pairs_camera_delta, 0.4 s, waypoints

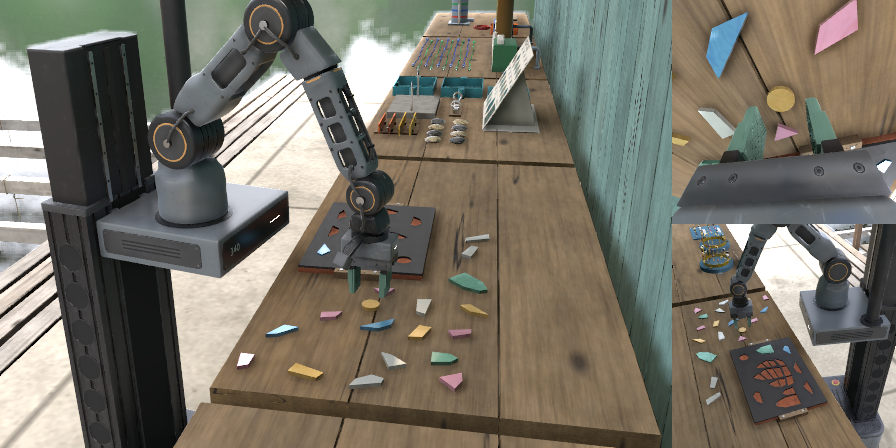R 64 117 1402, 1 92 39, -94 -12 32, 47. Base. Camera 1506, -2 -92 -38

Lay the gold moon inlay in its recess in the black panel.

position x=+2 y=+8 z=-1 rotation rx=-0.3 ry=+0.0 rz=-0.1 | base forward=+0 left=+0 turn_left=+0.0
